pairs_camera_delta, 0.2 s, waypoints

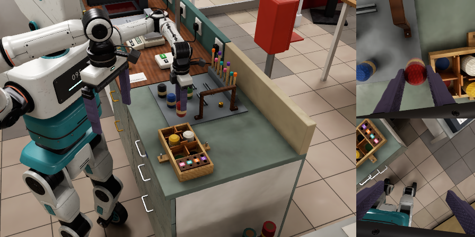R -180 -13 951, 1 76 64, -45 58 -68, 128. L 13 -60 1477, 0 77 64, 35 60 -72, 43. Base. Camera 1024, -1 -76 -64

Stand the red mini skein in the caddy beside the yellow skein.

R: position x=+0 y=+0 z=+0 rotation rx=+0.1 ry=-0.1 rz=+0.0 | L: position x=-36 y=+27 z=-71 rotation rx=+0.4 ry=+0.1 rz=-0.2 grip=-5 | base forward=+0 left=+0 turn_left=-0.1
